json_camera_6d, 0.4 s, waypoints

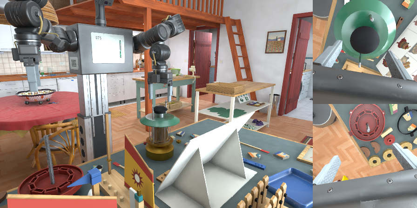R -385 -60 621, 0 97 24, 44 21 -87, 110. L 17 -30 927, 0 97 24, 84 13 -53, 92. Base. Camera 490, 0 -97 -24
{"right": {"position": [-0.385, -0.060, 0.621], "rotation": [0.896, -0.108, 0.431, 0.444, 0.212, -0.871], "gripper": 0.110}, "left": {"position": [0.017, -0.030, 0.927], "rotation": [0.548, -0.203, 0.811, 0.837, 0.132, -0.532], "gripper": 0.092}, "base": [0.000, 0.000, 0.000]}

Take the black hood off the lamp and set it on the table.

{"right": {"position": [-0.385, -0.060, 0.620], "rotation": [0.896, -0.107, 0.431, 0.444, 0.212, -0.871], "gripper": 0.110}, "left": {"position": [0.016, 0.027, 0.939], "rotation": [0.548, -0.204, 0.811, 0.837, 0.132, -0.532], "gripper": 0.092}, "base": [0.000, 0.000, 0.000]}
